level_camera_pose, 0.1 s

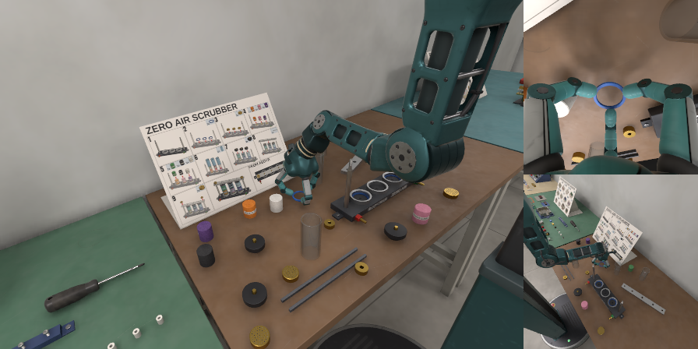R 78 512 673, 0 100 0, 94 0 -33, 41, tips 0 -31 136, 24 14 136, -25 14 137. Base. Camera 1336, -4 53 84, 100 8 0
R520628418500600500594500467041t500500500i500500500m500500500 B500500500

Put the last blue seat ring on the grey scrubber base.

R522620420500600500593500463027t500503499i495498498m506497497
